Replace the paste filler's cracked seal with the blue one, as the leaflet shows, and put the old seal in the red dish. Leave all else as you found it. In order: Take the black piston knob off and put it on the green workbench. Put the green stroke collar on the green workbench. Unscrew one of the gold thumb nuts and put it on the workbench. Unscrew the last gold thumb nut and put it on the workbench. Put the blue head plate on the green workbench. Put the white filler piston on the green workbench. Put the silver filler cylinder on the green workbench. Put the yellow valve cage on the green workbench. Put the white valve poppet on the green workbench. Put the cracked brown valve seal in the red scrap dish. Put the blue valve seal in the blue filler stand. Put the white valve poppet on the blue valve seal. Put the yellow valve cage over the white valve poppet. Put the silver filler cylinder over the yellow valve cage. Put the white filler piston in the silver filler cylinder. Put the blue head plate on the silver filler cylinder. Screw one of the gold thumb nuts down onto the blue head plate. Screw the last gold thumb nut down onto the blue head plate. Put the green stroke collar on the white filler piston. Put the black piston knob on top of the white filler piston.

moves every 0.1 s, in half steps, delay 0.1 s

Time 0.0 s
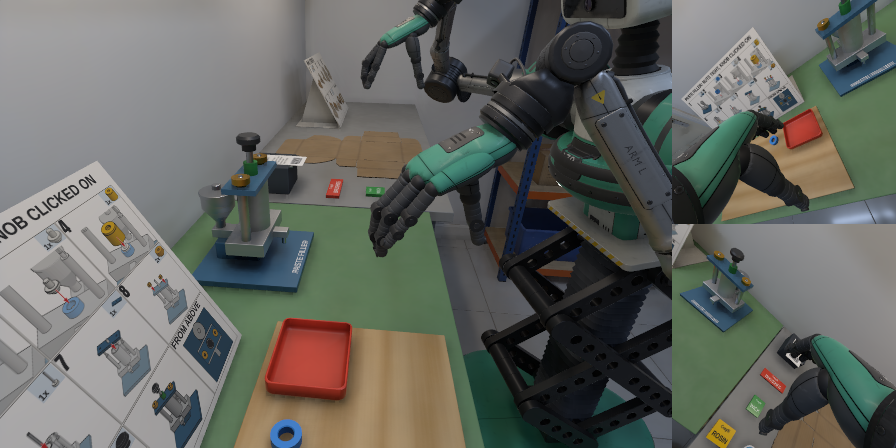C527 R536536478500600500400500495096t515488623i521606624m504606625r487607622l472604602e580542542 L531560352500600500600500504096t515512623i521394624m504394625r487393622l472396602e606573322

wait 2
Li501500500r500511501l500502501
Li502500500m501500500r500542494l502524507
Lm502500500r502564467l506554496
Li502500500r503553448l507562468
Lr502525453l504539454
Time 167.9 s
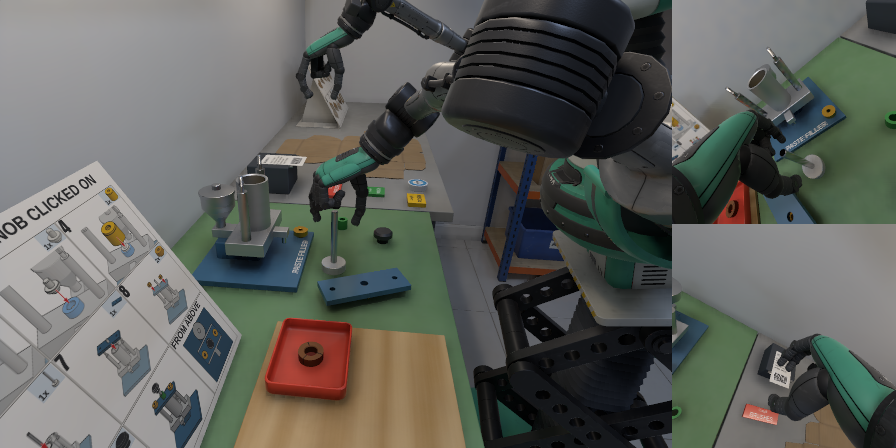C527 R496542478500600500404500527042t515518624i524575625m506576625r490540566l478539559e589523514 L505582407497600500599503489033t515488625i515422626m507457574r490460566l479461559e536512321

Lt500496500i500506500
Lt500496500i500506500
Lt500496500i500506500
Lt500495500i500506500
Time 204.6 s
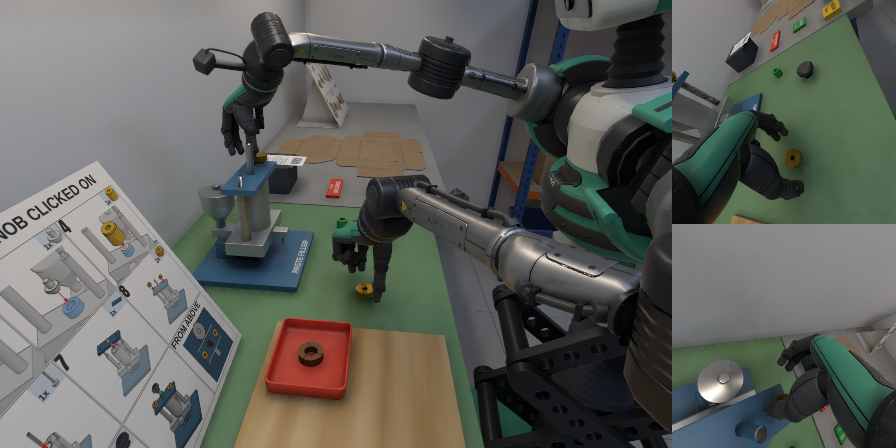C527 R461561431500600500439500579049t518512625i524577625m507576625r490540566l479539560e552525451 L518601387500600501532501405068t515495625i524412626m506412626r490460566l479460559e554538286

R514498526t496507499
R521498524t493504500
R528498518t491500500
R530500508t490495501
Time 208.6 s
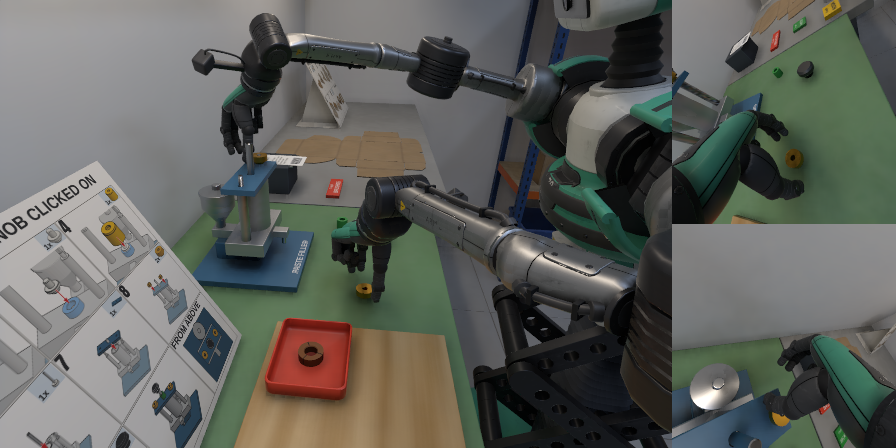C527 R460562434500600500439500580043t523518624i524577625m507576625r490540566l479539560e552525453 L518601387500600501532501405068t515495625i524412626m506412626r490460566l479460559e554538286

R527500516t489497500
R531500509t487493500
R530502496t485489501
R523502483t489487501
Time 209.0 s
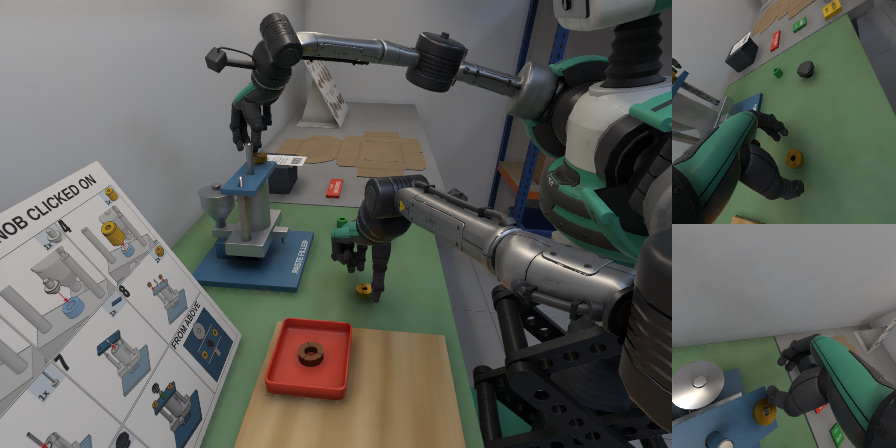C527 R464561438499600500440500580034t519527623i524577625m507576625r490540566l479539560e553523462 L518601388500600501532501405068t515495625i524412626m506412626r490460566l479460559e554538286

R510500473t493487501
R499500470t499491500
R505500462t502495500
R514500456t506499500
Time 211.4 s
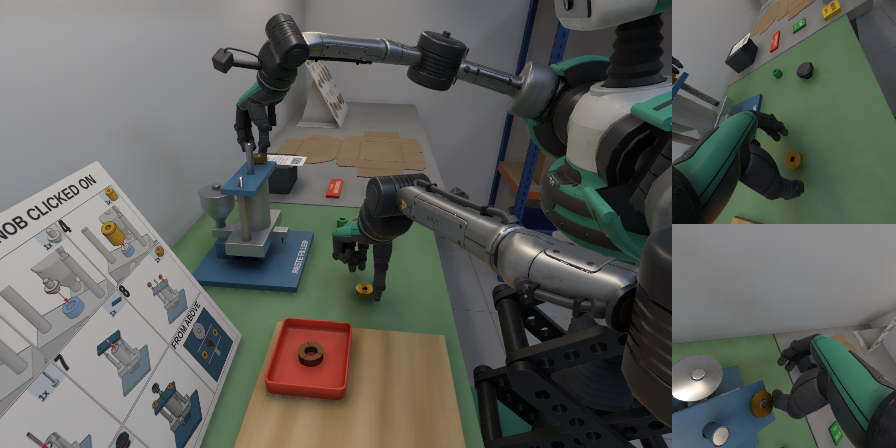C527 R467561437500600500440500580037t512525623i524577625m507576625r490540566l479539560e553523464 L519601388500600501532501405068t515495625i524412626m506412626r490460566l479460559e554538286

R496500476t502493501
R486500474t505492501
R476500475t508493501
R469500480t514496501
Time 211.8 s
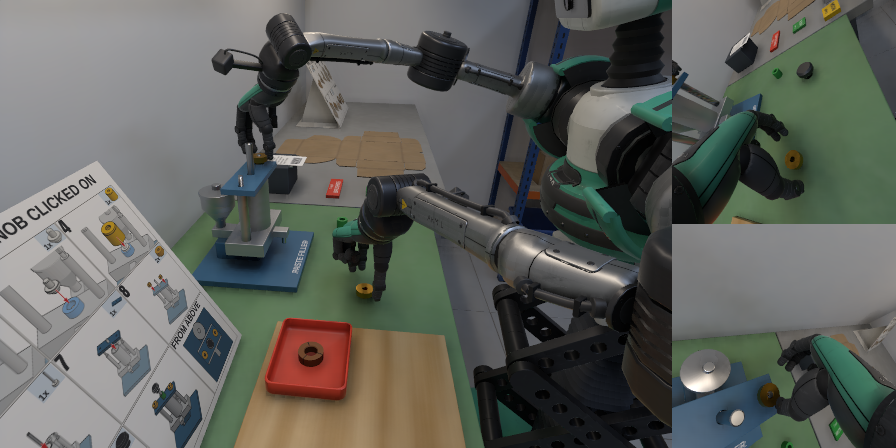C527 R467562434500600500439500580044t503517623i524577625m507576625r490540566l479539560e553523461 L519601388500600500532500405068t515495625i524412626m506412626r490460566l479460559e554538286

R469500491t519503502
R473500507t518511501
R484502521t510513500
R499500525t503509499
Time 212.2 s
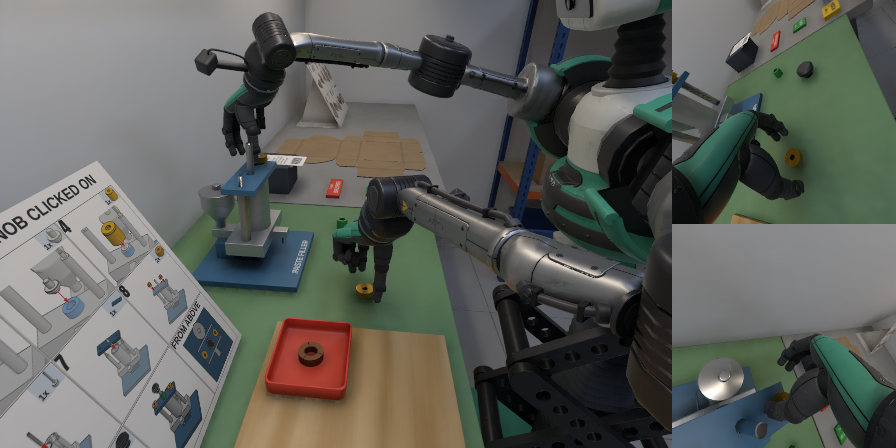C527 R461562431500600500439500579051t519511625i524577625m507576625r490540566l479539560e552525451 L518601387500600501532501405068t515495625i524412626m506412626r490460566l479460559e555538286

R511496526t496503500
R519496523t492501500
R527500516t489498501
R531502509t487495501
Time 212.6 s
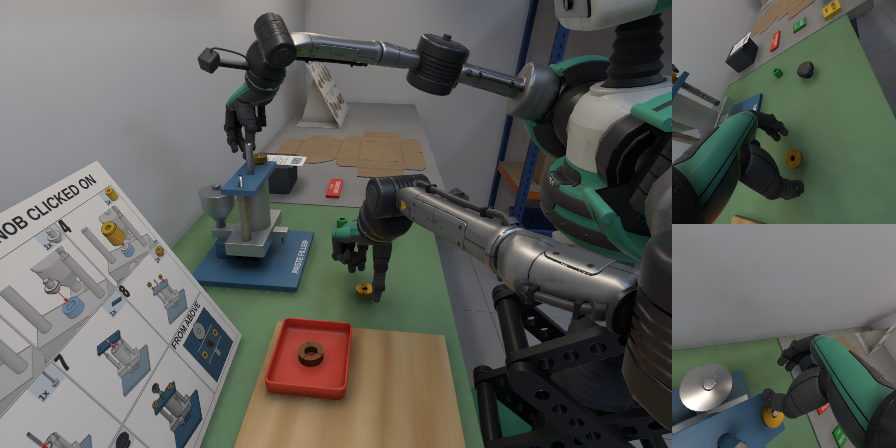C527 R462561436499600500440500580039t526522624i524577625m507576625r490540566l479539560e552524458 L518601387500600501532501405068t515495625i524412626m506412626r490460566l479460559e554538286

R530502496t485490501e504502530
R523502483t488487501e500508514
R509500475t493488500e499502493
R499502470t498492500
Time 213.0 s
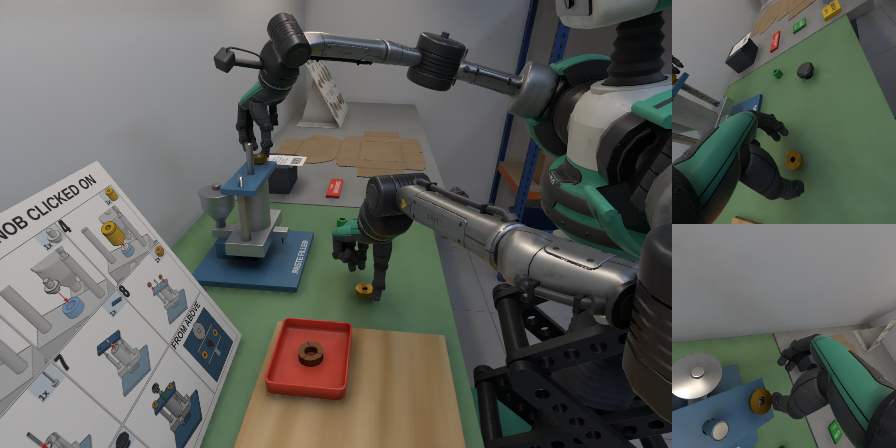C527 R467561437500600500440500580042t510519624i524577625m507576625r490540566l479539560e553523464 L519600388500600501532501405068t515495625i524412626m506412626r490460566l479460559e554538286

R505496462t502496500
R516500456t506499501
R513500468500494500500t507503500
R504500487500484500500t506505500
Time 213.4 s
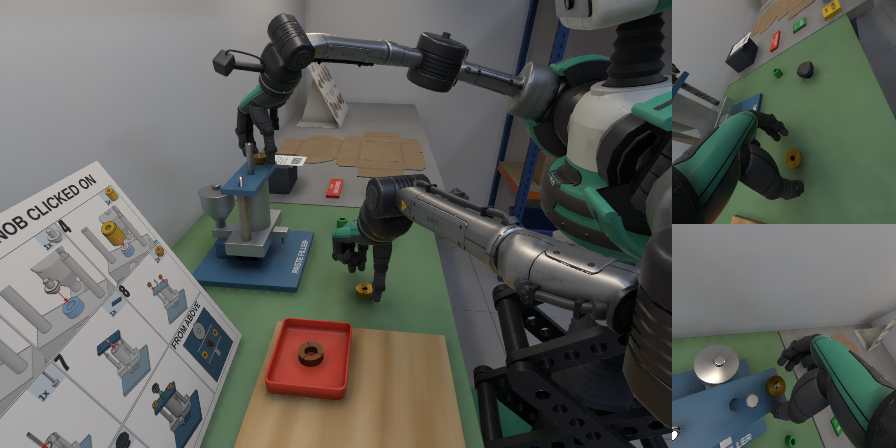C527 R469561429500600500439500580050t509512624i524577625m507576625r490540566l479539560e553523460 L518601387500600501532501405068t515495625i524412626m506412626r490460566l479460559e554538286

R500500500500456500500
R500498503499428499500t502503500
R500498503499414499500
R501498501500412500500
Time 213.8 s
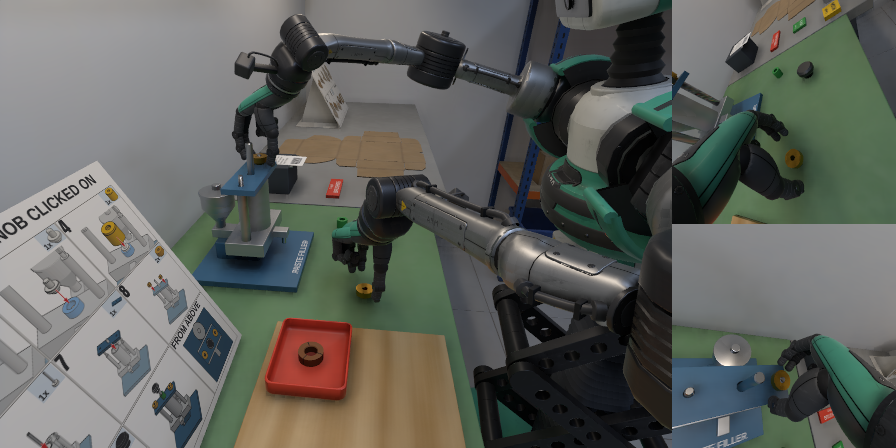C527 R469562427500600500418500557045t515516624i524577625m507576625r490540566l479539560e554523469 L518601387500600501532501405068t515495625i524412626m506412626r490460566l479460559e554538286

R501500499500412500500
R501500499500412500500
R500500500499412499500
R499498501497418500500
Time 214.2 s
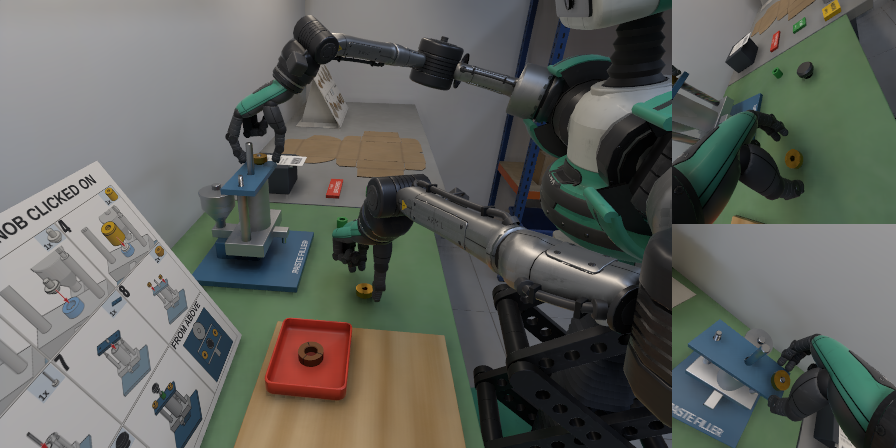C527 R470561427500600501400500496044t515517624i524577625m507576625r490540566l479539560e558527483 L518601387500600501532501405068t515495625i524412626m506412626r490460566l479460559e554538286

R499498501499448501500
R499500501499480501500
hold
hold
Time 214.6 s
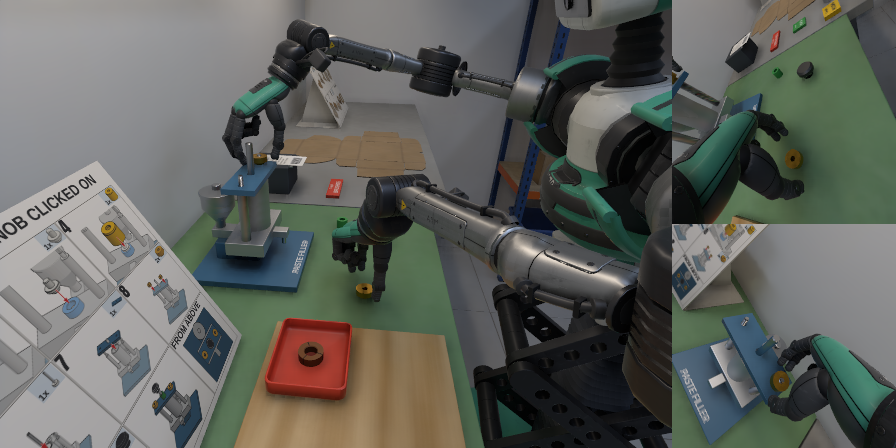C527 R469561427500600500410500457044t515517624i524577625m507576625r490540566l479539560e559531486 L518601387500600501532501405068t515495625i524412626m506412626r490460566l479460559e554538286

R501498501500502500500t500502500i500497500m500497500
R501500501500504500500t500508500i500492500m500492500
R501500501500504500500t500511500i500488500m500489500
R500500500500506500500t500503500i500499500m500499500
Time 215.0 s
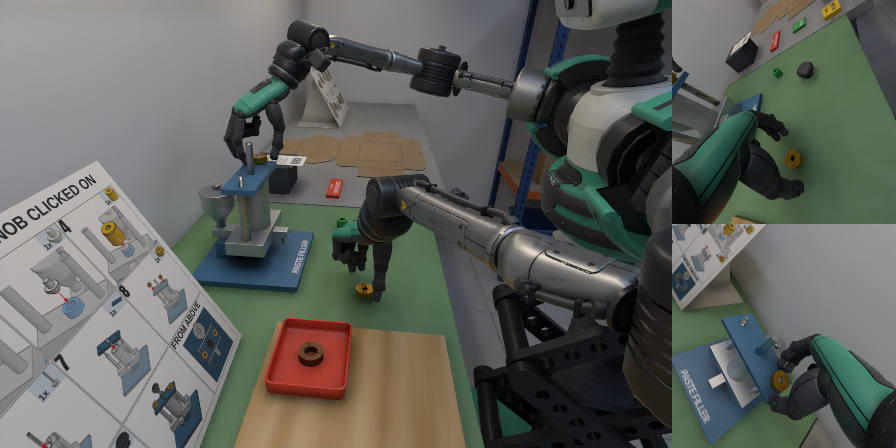C527 R469561428500600500409500459035t515521624i524572625m507571625r490540566l479539560e559531486 L518601387500600501532501405068t515495625i524412626m506412626r490460566l479460559e554538286

R500498500500510500500t501516496i499493498m499493497r500500498l500501498
R501498499500518500500t500498500i500497500m500497500r500500501l501500500
R501498499500552500500t501514497i499491499m499491498r500500499l500500499
R500498497500588500500t504527490i498486496m499487495r500500497l500501498
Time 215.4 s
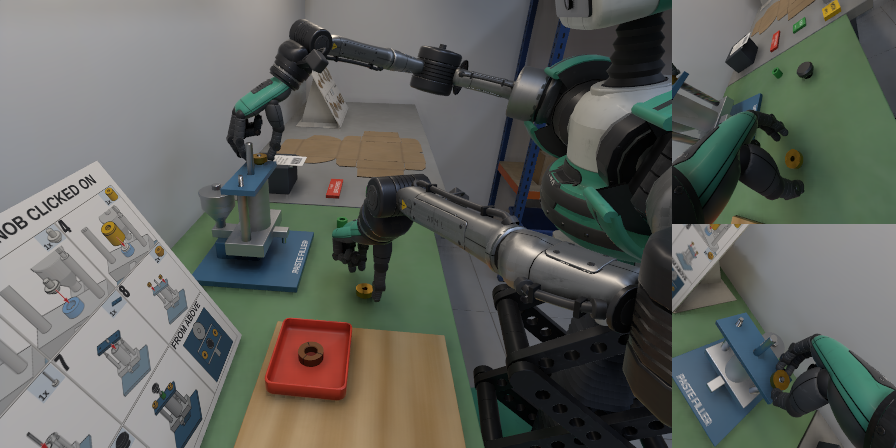C527 R469561428500600500402500478025t514526624i524566625m506566625r490540566l479539559e559529485 L518601388500600500532501405068t515495625i524412626m506412626r490460566l479460559e554538286

R501498499500606500500t505539483i497481493m499481491r500500497l501500497
R500498500500612500500t506537483r500500497l501501497
R500498500501612501500t506537483i497480493m500480491r500500497l501501498
R500498500501608501500i497481493m499481491l501501498
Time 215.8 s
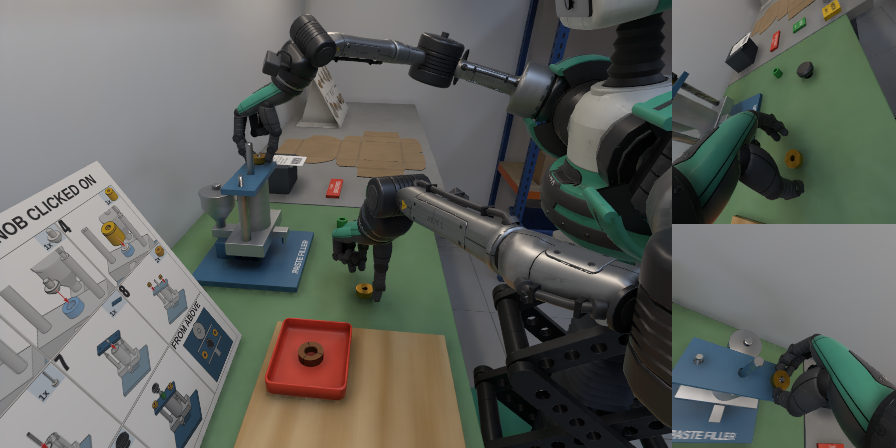C527 R469562428500600499416501554021t512529623i524564625m506565625r490540562l479540556e555523471 L518601387500600500532501405068t515495625i524412626m506412626r490460566l479460559e554538286

R501498501501592501500t508532487i497484495m499483493r500500497l500500498
R503498500503572500500t510526490i498488496m499486494r500501497l500500498
R503498503501562499500t511520494i498491497m501489496l500500498
R504498501500552500500t512512497i498495498m501492497r500501497l500501498
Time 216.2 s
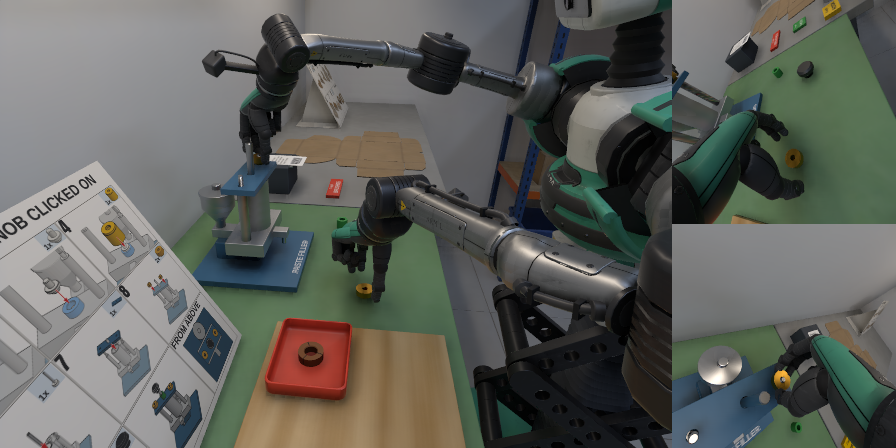C527 R469562427500600500454500589020t509529623i525563625m506565625r490541559l479540553e552523454 L518601387500600501532501405068t515495625i524412626m506412626r490460566l479460559e554538286

R504498501500530500500t512508499i498497499m500494498l500501498
Rt511506499m499495499r500501498
Rt510510498i498493498m499495498l500501499
Rt506516496i498491498m500493498r499501500
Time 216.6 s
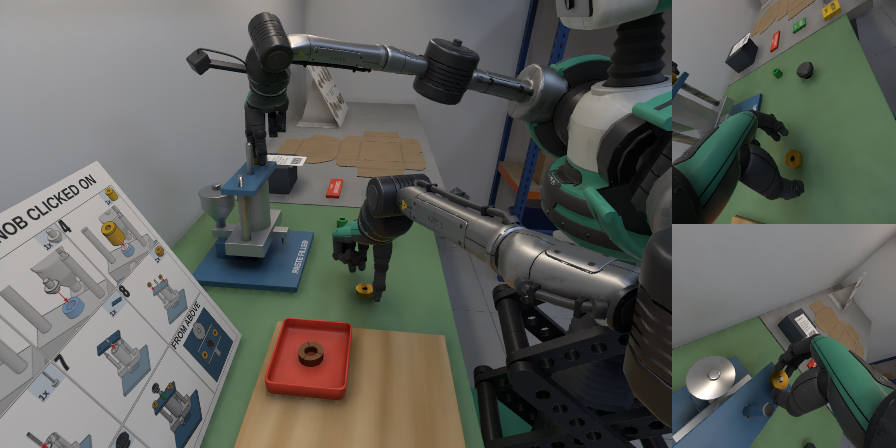C527 R469562428500600500472500596023t515527624i524565625m506564625r490542556l478541551e553525441 L518601387500600501532501405068t515495625i524412626m506412626r490460566l479460559e554538286

R500498500500498500500t503511497i499494498m500495498
R500498500500494500500t500502500i500499500m500499500r500499500l500499500
R500498500500492500500t500499500i500501500m500501500
R499498499500490500500t500498500i500502500m500502500
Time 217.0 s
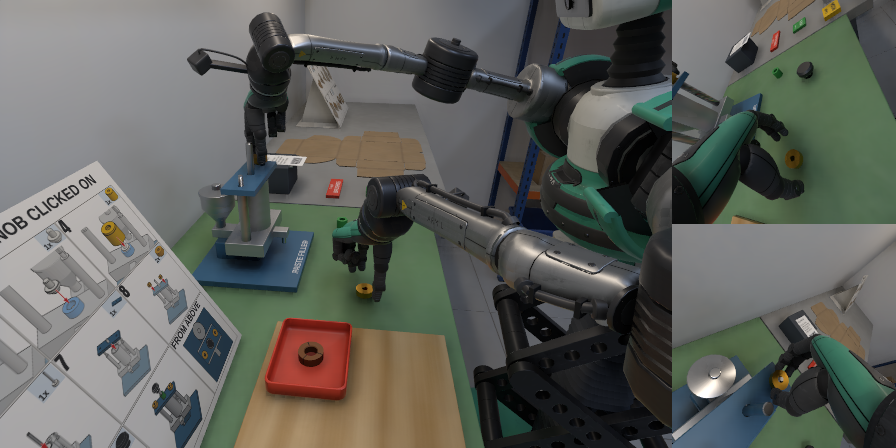C527 R469562428500600500469500595024t515526624i525566625m506565625r490542556l478541551e553525443 L518601387500600501532501405068t515495625i524412626m506412626r490460566l479460559e554538286

R499500499500476500500t500498500i500502500m500503500
R499500499500450500500t500497500i500503500m500503500
R500500500500432500500t500496500i500505500m500505500r500499502l501500501
R501498501500416500500m501505500r500499506l501499505
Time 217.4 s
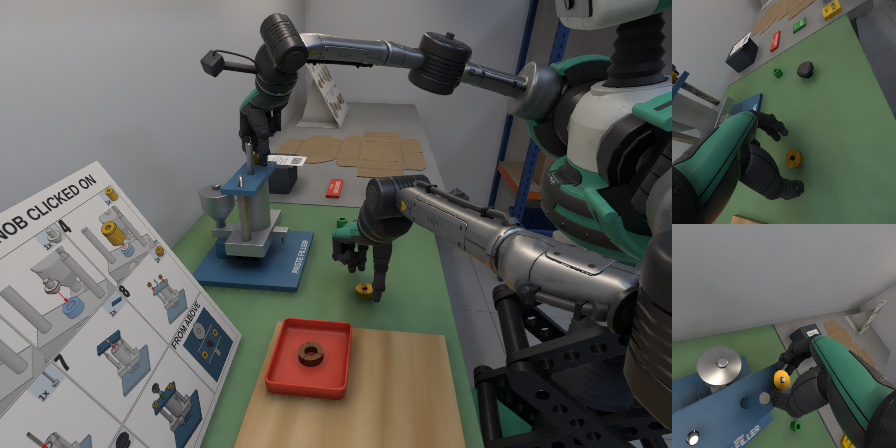C527 R469562427500600500445500583030t515524624i525569625m506569625r490541556l478541551e552523453 L518601387500600501532501405068t515495625i524412626m506412626r490460566l479460559e554538286

R501498501499402499500i499503500m501503500r500499505l501499504e519508612
R501498501499392499500l500499503
R501500501500390500500r500500502l501498503
R500500500500390500500r500500502
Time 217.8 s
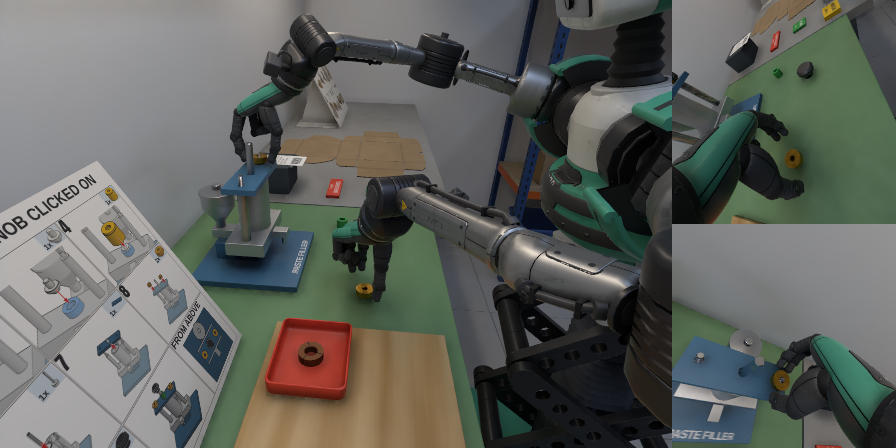C527 R469561427500600501403500525036t515521624i524572625m507572625r490540561l478540555e556524476 L518601387500600501532501405068t515495625i524412626m506412626r490460566l479460559e554538286

R500500500499390499500r500500502l501499503
R499498501497414500500r500500502
R497498503497458503500r500500502
R499500501499488501500r500500502l500501501
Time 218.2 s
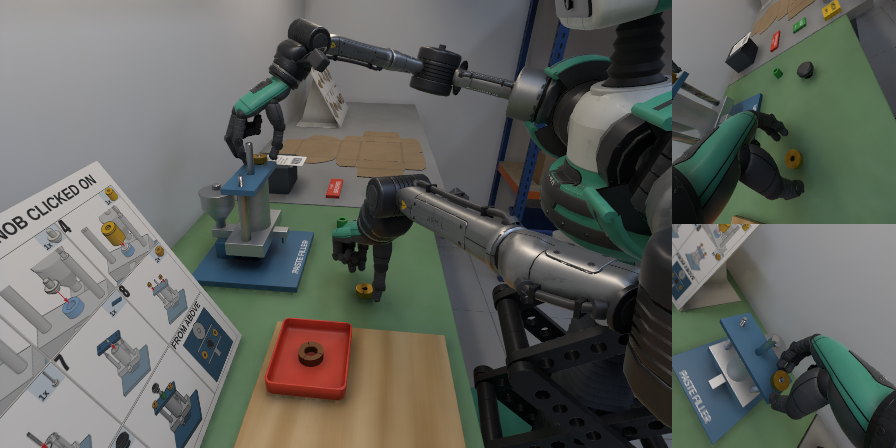C527 R469561427500600501409500458036t515521624i524572625m507572625r490540564l479538558e559530485 L518601387500600501532501405068t515495625i524412626m506412626r490460566l479460559e554538286

hold
Rl500501501
R500500500499502499500t500504500i500495500m500495500
R500500500499504499500
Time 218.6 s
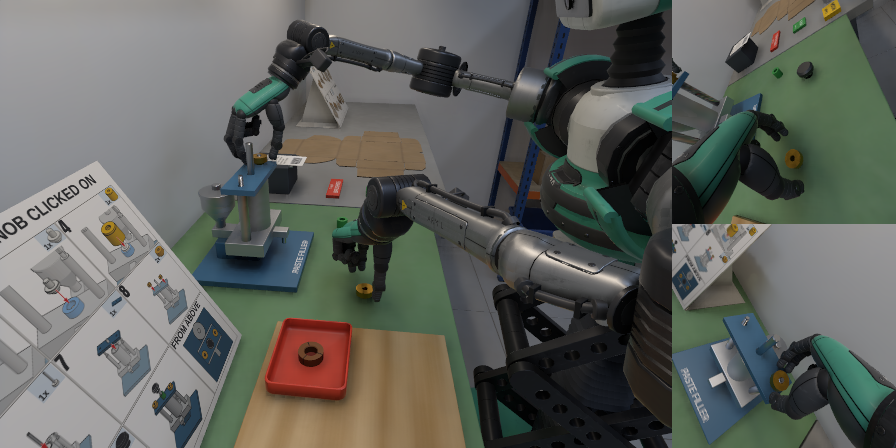C527 R469561428500600500410500457036t515521624i524572625m507572625r490540566l479539559e559531486 L518601387500600501532501405068t515495625i524412626m506412626r490460566l479460559e554538286

R501500499500504500500t500504500i500495500m500495500
R501498499500504500500t500504500i500495500m500495500
R500498500500508500500
R500498500500512500500t500499500i500499500m500499500
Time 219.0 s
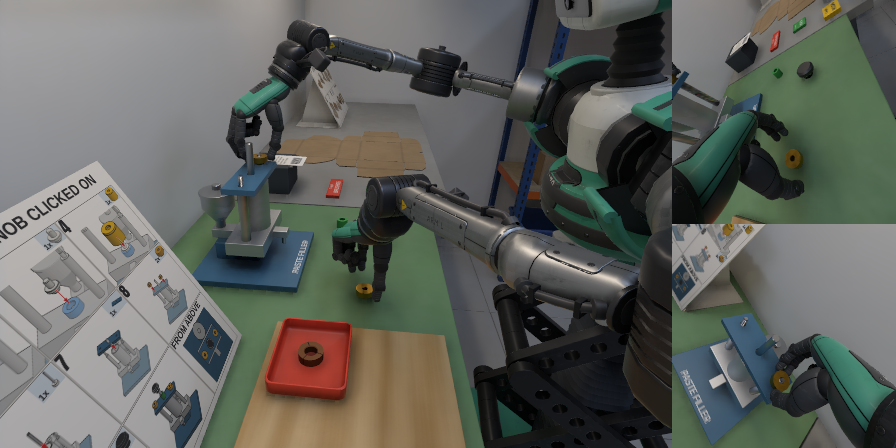C527 R469561427500600500408500461026t515525624i524566626m507566626r490540566l479539560e559531486 L518601387500600501532501405068t515495625i524412626m506412626r490460566l479460559e554538286

R500500500500534500500t502515496i499493498m499493497r500501499l500500499
R501500499500572500500t504530489i498486495m499486493r500500497l500500497
R501498499500600500500t505540482i497481492m499481490
R500498500501610501500t507538483m499481491r500500497
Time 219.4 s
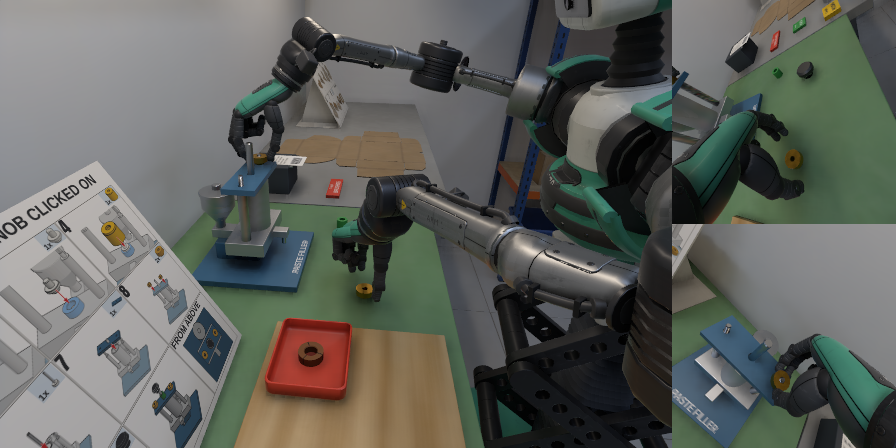C527 R469562427501600499400501496022t512528623i524564625m506566625r490540564l479539558e559528484 L518601387500600500532501405068t515495625i524412626m506412626r490460566l479460559e554538286

R500496503501612501500t510537483i497481493m498478490r500500497l501501498
R501496504501612501500t515535484i497484494l501501498
R503496503500600500500t518530489i497487496m499482493r500500497l501501498
R503496500500580500500t520524492i496490496m502488495r500500497l500500498
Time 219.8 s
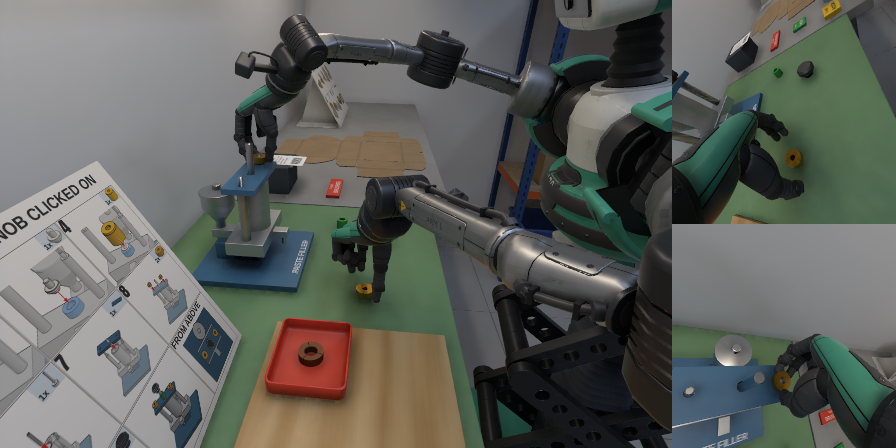C527 R469562428500600500428500570016t503531622i525562624m503562624r491540561l479540555e554523468 L518601387500600501532501405068t515495625i524412626m506412626r490460566l479460559e554538286

R500496494500562500500t520516496i497492498m502497499l500500498
R496496493500556500500t518511498i498493498m501501500r500501497l500500498
R495498491500542500500t515506499i499495499m501504502l500501498
Rt513505500i499496499m500503502
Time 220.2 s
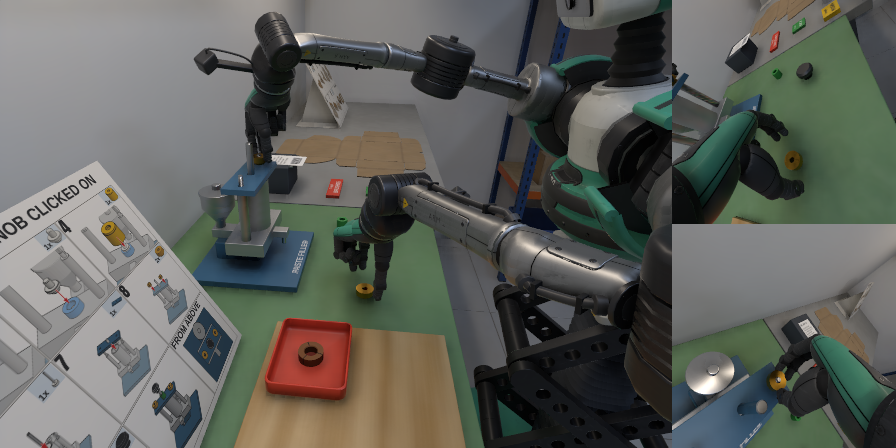C527 R470561428500600500468500595018t507530623i524565625m506561624r491540557l479540553e552524447 L519600388500600500532500405068t515495625i524412626m506412626r490460566l479460559e554538286

R496500496t512502501i499496499m500501501r499502500
Rt507502500l500500501
Rt503503500i500496499m501500500r499500501
R497502497500496500500t500502500i500498500m501500500r500499501
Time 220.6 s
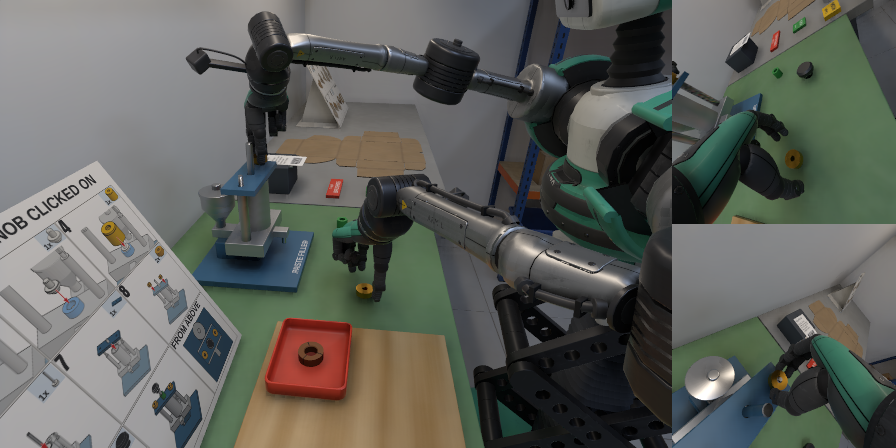C527 R469561428500600500472500596024t516526625i524566626m506564625r490542557l478541552e553525441 L518601387500600500532501405068t515495625i524412626m506412626r490460566l479460559e554538286

R497502497500492500500t498501500i500501500m499500500r501499499l500500499
R497502497500488500500t498500500m499500500
R499502499499486501500t499499500i500502500m499501500
R499502499499470499500t500498500i500503500m500502500
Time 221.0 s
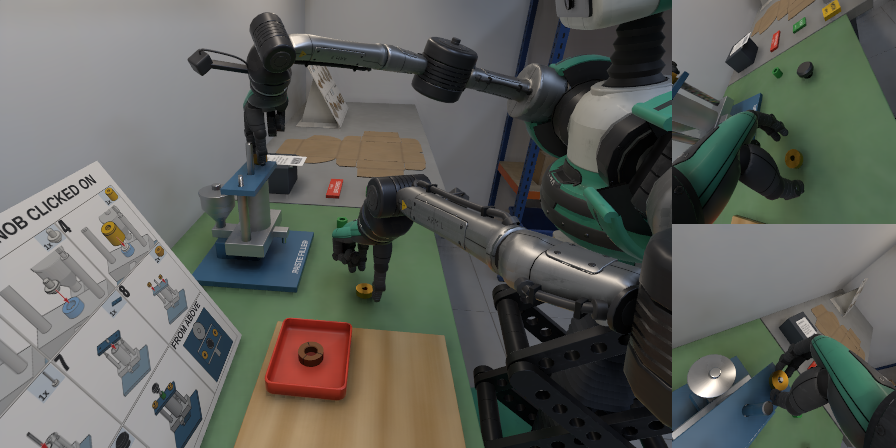C527 R469561428500600501467499594026t514526625i524567626m505565626r491541557l478541552e552525443 L518601387500600501532501405068t515495625i524412626m506412626r490460566l479460559e554538286

R499500499499444499500t500496500i500504500m500503500
R500498500500424500500t500495499i500505499m501507499r499500503l501498502
R501498501500414500500t500497500m501507499r499499504l501498505
R500498500499410499500t501499500i500502500m501504500r499499507l500500504
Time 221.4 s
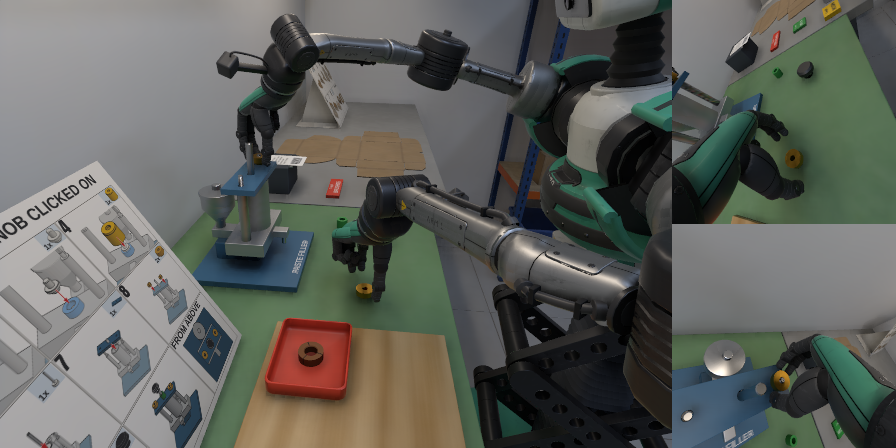C527 R469562428500600501430499571035t514521624i524572625m505570625r490541558l479540552e553522460 L518601387500600501532501405068t515495625i524412626m506412626r490460566l479460559e554538286

R500498500499408499500l500500503
R500500500499406499500i500499500r500500504l500500502
R500500500499406499500i500499500m500499500
R500500500499418501500r500500502l500500502
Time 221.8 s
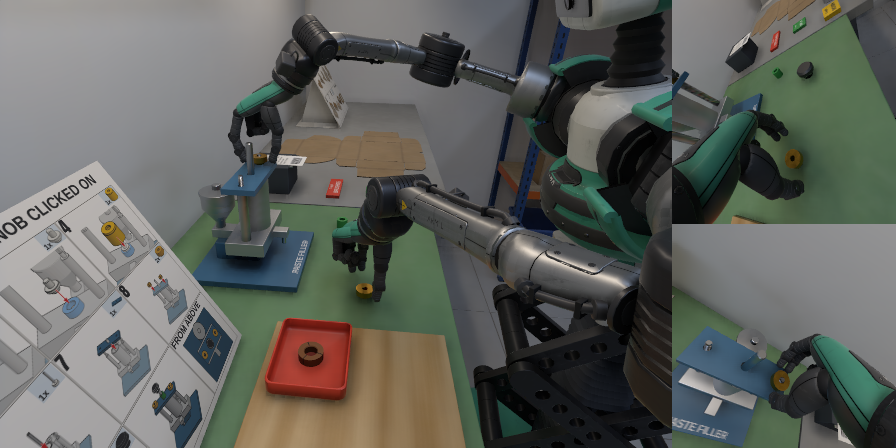C527 R469561427501600501401501511037t515521625i524573625m506573626r490540564l478539557e557524479 L518601387500600501532501405068t515495625i524412626m506412626r490460566l479460559e554538286

R500500500499452501500r500500502
Rl500500502
R500498500
hold
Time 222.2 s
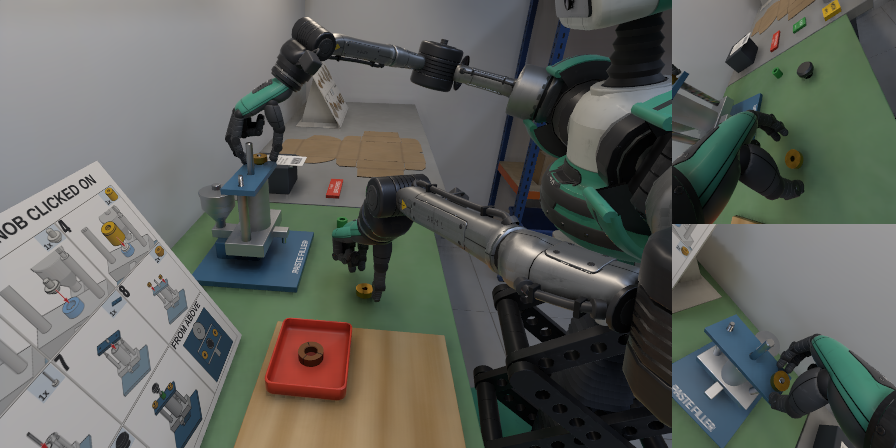C527 R469561427500600501402500481036t515521625i524572626m506572626r490540566l478539559e559527485 L518601387500600501532501405068t515495625i524412626m506412626r490460566l479460559e554538286

Rt500505500i500495500m500496500
R500500503500502500500t500506500i500494500m500494500l501500500
R500500500500504500500t500506500i500494500
R500500500500504500500t500502500i500498500m500499500
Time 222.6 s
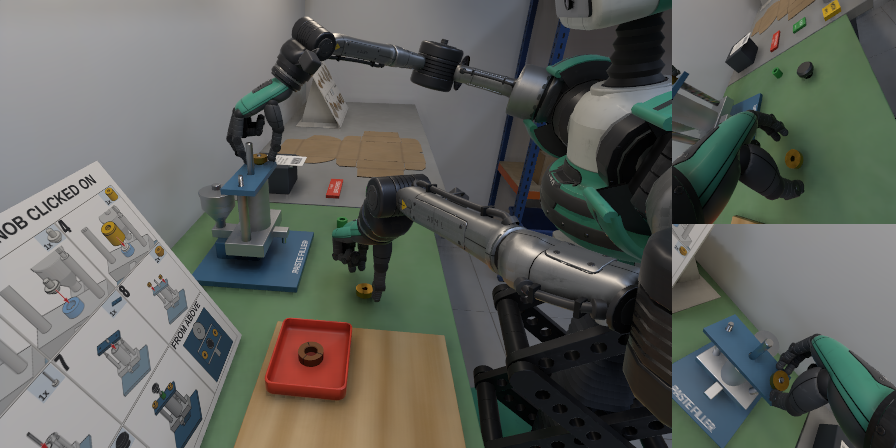C527 R469561428500600500402500482028t515525625i524568626m506568626r490540566l479539559e559527485 L518601387500600501532501405068t515495625i524412626m506412626r490460566l479460559e554538286

R500500500500506500500t501513497i499495499m500495498r500500499l500500499
R500500500500510500500t503528490i498487496m500488495r500500497l500500497
R500498500500522500500t505540481i497481492m499482491
R499498499499552501500t505537483i498482493m499484492r500500497
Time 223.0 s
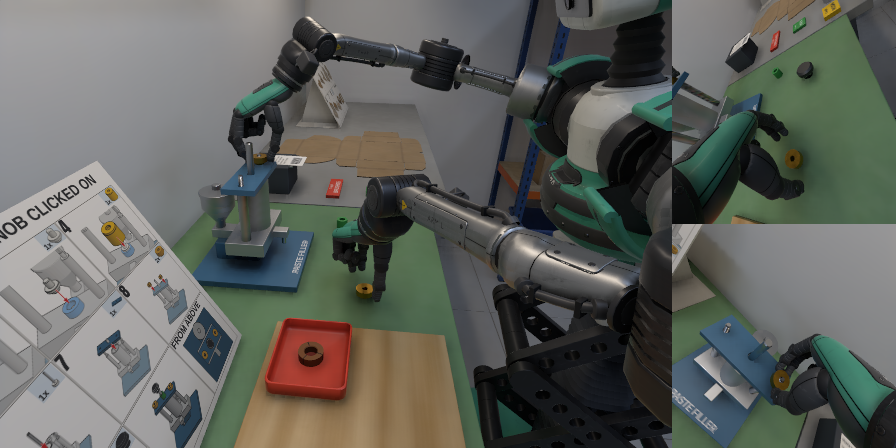C527 R470562428500600500400500492022t515529624i524565625m506566625r490540564l479539557e559526484 L518601387500600501532501405068t515495625i524412626m506412626r490460566l479460559e554538286

R499498499500580500500i497481493m499482492r500500497l501501498
R499496501500592500500t508535485i497483494m500483493l501501498
R497496503501596501500t511532487i497484495m500484494r500500497l501501498
R500496503501596501500t514527490i498488496m500486495r500500497l500500498
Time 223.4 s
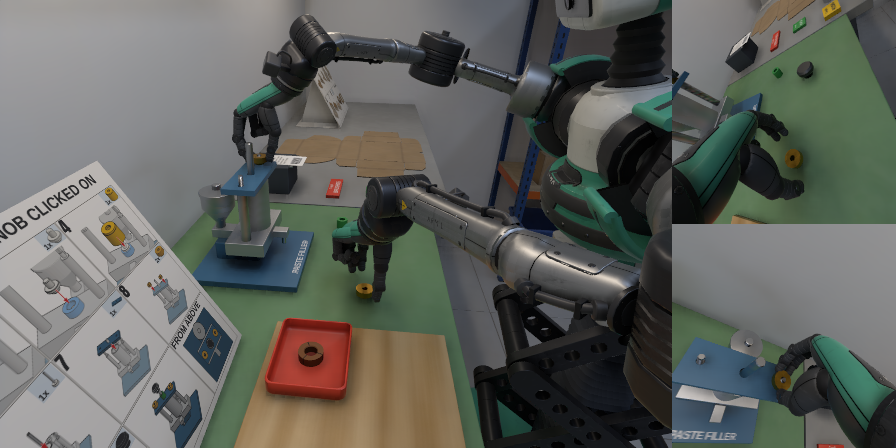C527 R469562427500600499410501544019t506530623i524563624m506566625r490540561l479540555e556523476 L518601387500600501532501405068t515495625i524412626m506412626r490460566l479460559e554538286

R503496503501590501500t518520494i498492498m500490497l500500498
R501496499500576500500t519514497i498494499m500495499r500501497l500500498
R499496493500564500500t516510498i498496499m500501500l500501498
R496498493500556500500t514506500i498497499m500504501
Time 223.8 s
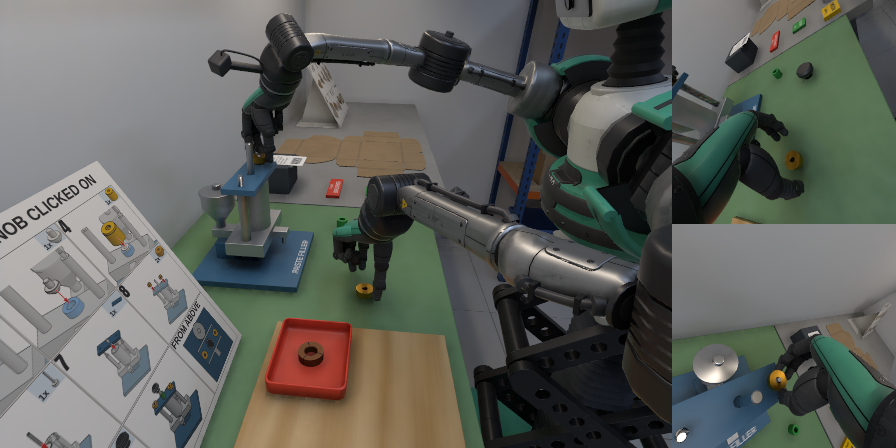C527 R470562429500600499452501588016t506531623i524564625m506560623r490540558l479540552e553523457 L519600388500600500532500405068t515495625i524412626m506412626r490460566l479460559e554538286

R494500494501536499500t511504500i499497499r500501499
R496500496t510503500i499497499r500502500l500500501
Rt507506499i499495499r500501501
Rt504510498i499493498m500496499
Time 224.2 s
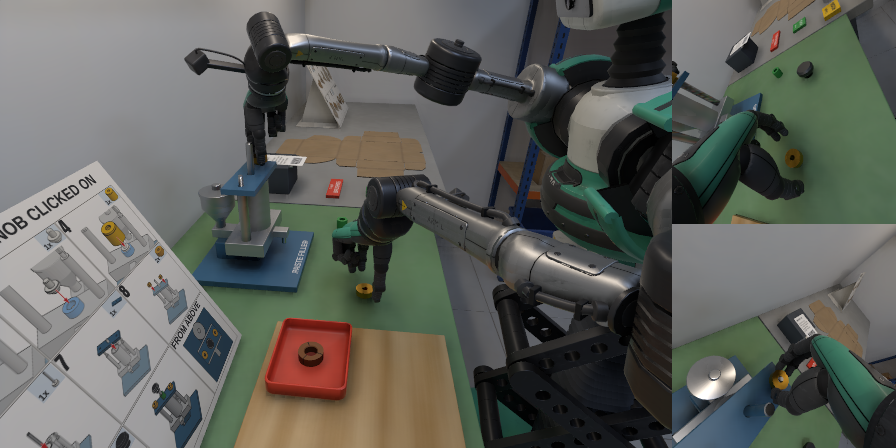C527 R469561428501600500472500596024t515527624i524566626m506566625r490542557l478541552e553525439 L518601387500600501532501405068t515495625i524412626m506412626r490460566l479460559e554538286

Rt503511497 L500500500t500499500i500501500m500502500
Rt501504499i500498499m500499499 L499508499t500493500i500507500m500508500
R499498499t500499500i500501500m500501500r500500499 L499518499t500489500i500511500m500512500
Rt500498500i500502500m500502500 L500524500t500489500i500511500m500512500
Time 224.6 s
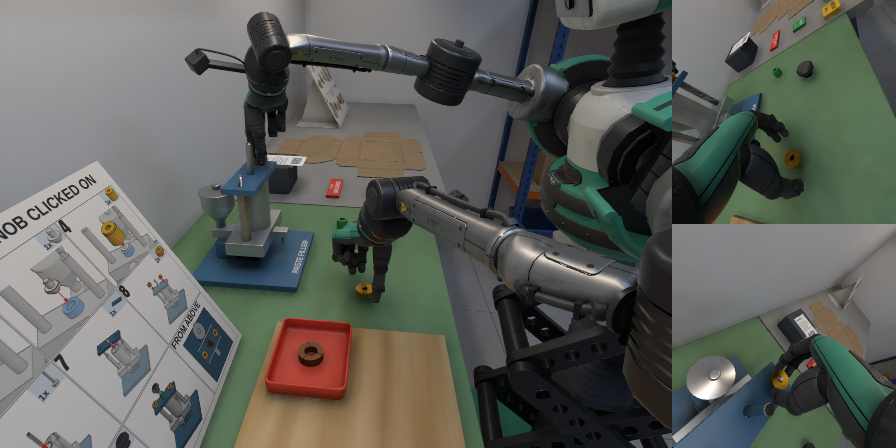C527 R469561428500600500472500596024t515527624i524566625m506566625r490542558l478541553e553525439 L518602387500600501532501405061t515492625i524415626m506416626r490460566l479460559e554538286

R500496500t500498500i500502500m500502500 L500522500t500490500i500512500m500513500
R501486501t500498500i500503500m500503500 L501514501t500490500i500513500m500512500
R503472503t500495500i500505500m500505500r500500501 Lt500490500i500506500m500506500
R507460507500496500500t500493500i500507500m500507500r500500503l501498503 Lt500491500i500506500m500505500
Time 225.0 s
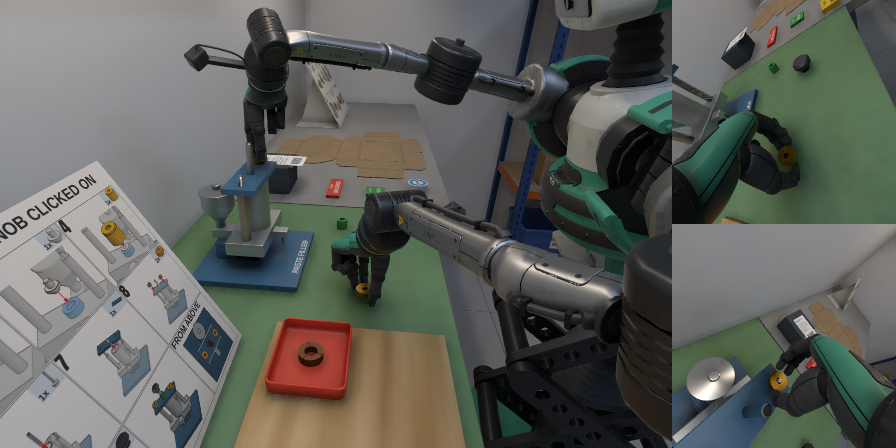C527 R469558428500600500472500596031t515524624i524570626m506570625r490542557l478541553e553524438 L518606387500600501532501405030t515478625i524432626m506433626r490460566l479460559e554539287

R512454516500490500500r500499504l500499504 L500498500t500496499i500504499m500504499
R519460529500478500500r500499502 Lt501490497i499509498m500508497r500500497l500500498
R523474536500468500500r500498504l500500503 Lt501484495i499511497m500511496
R529482542500464500500 Lt501483495i499509498r500500497l501500497
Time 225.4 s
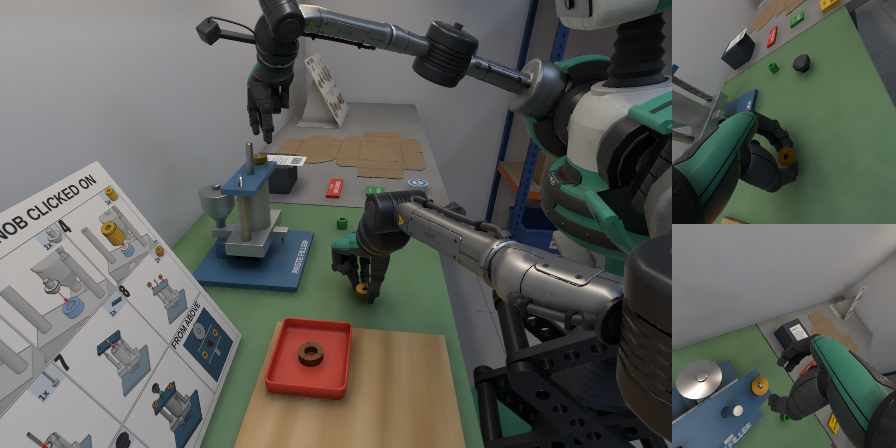C527 R472551432500600501461499592042t515518624i524575626m506575625r490541561l478540556e554519450 L518606387500600501532501405023t516474624i524436625m506435625r490460565l478460558e554539287

R533486543499464499500 Lt501483495m499510497r500500497
R534488545499464499500r500500502l500500502e525500604 Lt501486497i499506499m499508498r500500497l501499498
R533488546499464499500e531504595 Lt501487497r500500497l500500498
R532486544499464499500 Lt500490498m500507498r500500497l500500498
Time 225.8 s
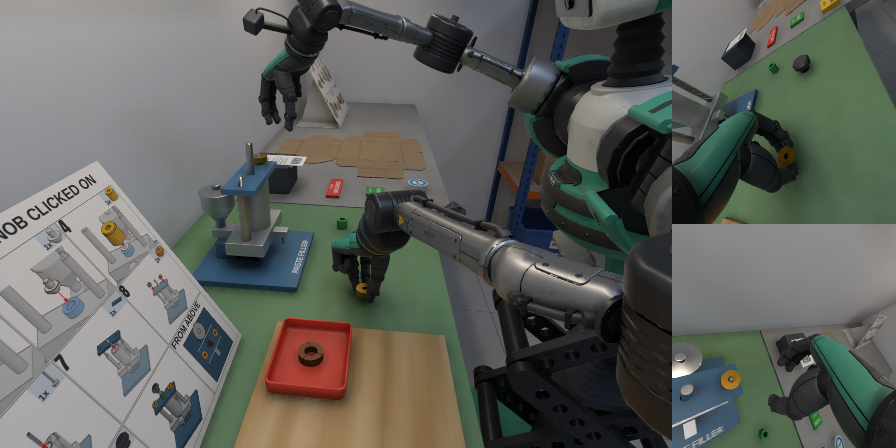C527 R479548441500600501438499578042t515518624i524576626m506575625r491539564l478540559e558516474 L518606387500600501532501405022t516473624i524436625m506436626r490460561l479460556e554539287

R532486544499464499500r499501501l501499501 Lt500493498i499504499m500505498l500500498
R532488544500466500500 L500492500t500495499i499503499m500504499r500499497l500499498
R533488546500466500500 L500482500t500496499i499502499m500503499r500499498
R534486545500464500500 L500476500t500497499i500501499r499498500
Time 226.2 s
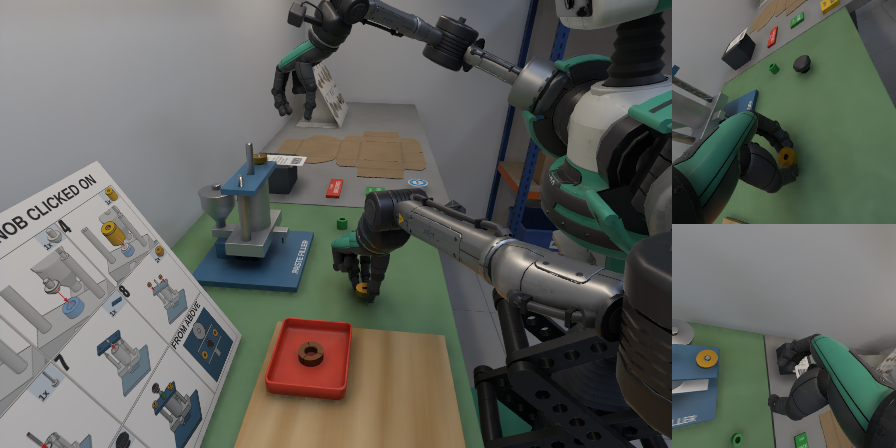C527 R486545451499600500419499559043t515518624i524576626m506575625r490540566l479539560e567516491 L518605387500600501532501405024t515475624i524436625m506436626r490459558l479459553e554539287

R534486545500464500500 L503474500l500500501
R530488543499466499500 L501482499t500495499r500499502
R526490539500470497500 L500494500499500499500t500491498i499503499m500504498r500500501
R519492529501476499500 Lt501486497i499505499m500506497
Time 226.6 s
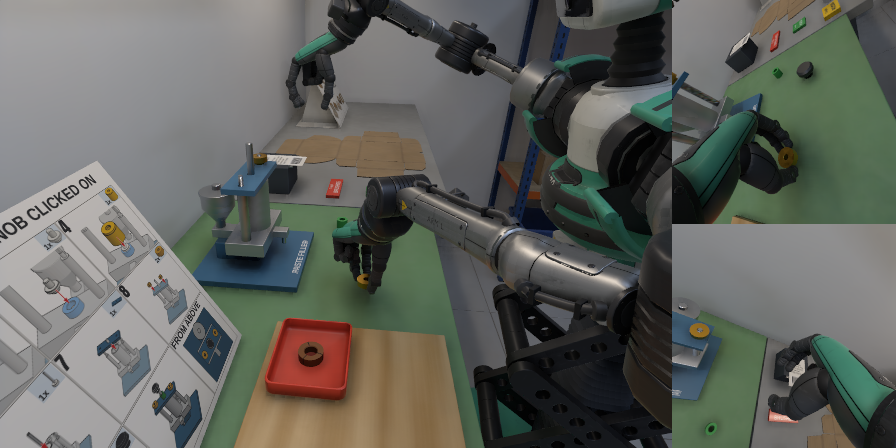C527 R493543460499600500407499536043t515518624i524576626m506575625r490540566l479539560e577519505 L518601387500600500532501405024t515475624i524436625m506436626r490458559l478459554e554538286

R512494519500484500500 Lt501480495i499508498m500509496r500500498l500500499
R508498509 Lt501479494i499509498m500510496l500499498
Lr500499498
Lt501484496i498508498m500509497r500499498
